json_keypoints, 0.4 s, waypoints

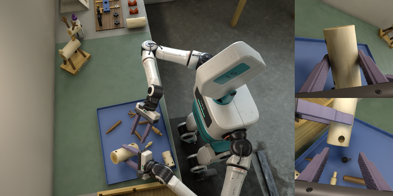R 486 40 132, 49 54 -68, 53 -81 -25, 68. L 567 108 134, 59 -65 -49, -20 -70 69, 62. Base. Camera 510 427 1324, -9 -44 -89, -97 23 -1
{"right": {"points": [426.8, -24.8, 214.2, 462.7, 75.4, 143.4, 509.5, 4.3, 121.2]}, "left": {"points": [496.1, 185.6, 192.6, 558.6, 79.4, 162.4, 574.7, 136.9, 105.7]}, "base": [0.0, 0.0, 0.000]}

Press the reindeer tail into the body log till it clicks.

{"right": {"points": [384.4, 2.7, 198.8, 425.0, 59.8, 99.2, 445.3, 23.5, 95.4]}, "left": {"points": [481.6, 200.9, 192.2, 535.0, 96.6, 147.8, 565.0, 152.2, 112.3]}, "base": [0.2, 0.3, 0.000]}
